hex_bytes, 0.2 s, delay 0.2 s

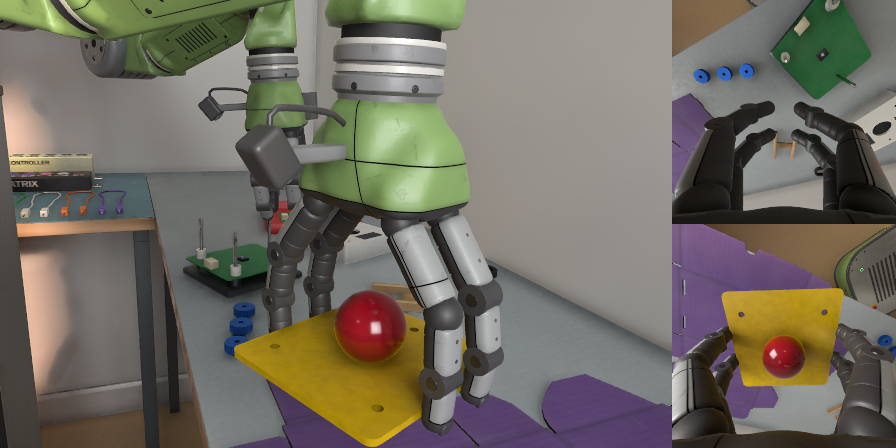R 27 156 292, 0 100 0, -70 0 71, 110, tips 19 -63 147, 18 63 147, -18 63 147, -18 -63 147. L -58 149 635, 10 99 0, 5 -1 100, 20, tips 18 18 146, 18 -18 146, -18 -18 146, -18 17 146. Base. Camera 270, 1 26 97, 100 -4 0

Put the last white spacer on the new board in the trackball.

8008008008008008003D98008008008008008008008008008008008006AC7A78EF86A805C70D73800800800800800800800800800800800800800800800
